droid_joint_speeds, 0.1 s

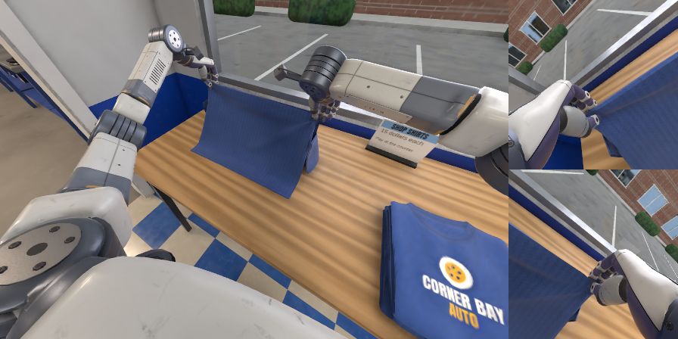R joints 101 6 -91 80 -125 86 -97, 648 52 228, 17 -3 -99, 98 -14 17, 0, tips 12 51 119, 21 56 124, 2 58 125, -13 52 122, -27 54 109. L joints 73 49 -35 57 66 -71 -14, 714 490 230, 17 -3 -99, -98 14 -17, 0, tips 16 -44 122, 21 -59 126, 3 -57 125, -13 -53 122, -28 -54 109. Torso joints 622. Base. Head 24 49. Camera 121 32 531, 60 27 -75, 41 -91 0

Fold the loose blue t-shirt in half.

[0.11, 0.02, 0.01, -0.12, -0.05, -0.06, -0.13, 1.00, 0.000, 0.000, 0.000, 0.000, 0.000, 0.000, 0.000, 0.000, 0.000, 0.000, 0.000, 0.000, 0.000, 0.000, 0.000, 0.27, -0.07, -0.23, -0.19, 0.12, 0.16, -0.02, 1.00, 0.000, 0.000, 0.000, 0.000, 0.000, 0.000, 0.000, 0.000, 0.000, 0.000, 0.000, 0.000, 0.000, 0.000, 0.000, 0.002, 0.000, 0.000, 0.00, 0.00, 0.00]
